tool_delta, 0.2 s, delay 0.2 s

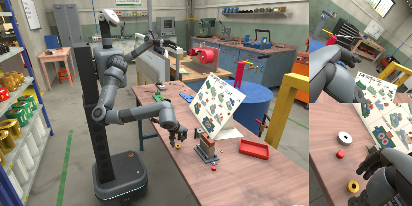R 102 612 768, -1 100 0, 67 1 74, 49, tips 16 14 124, 27 79 125, 6 79 125, -13 40 67. L 102 224 1427, 27 28 -92, -96 6 -27, 96, tips 17 13 122, 29 -106 123, 6 -107 125, -18 -107 121. Base. Camera 1485, -1 44 90, 100 3 0

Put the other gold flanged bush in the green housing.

R500509530500499500499t500501499i500500500m500499500r500500500 L500499500 B500500500
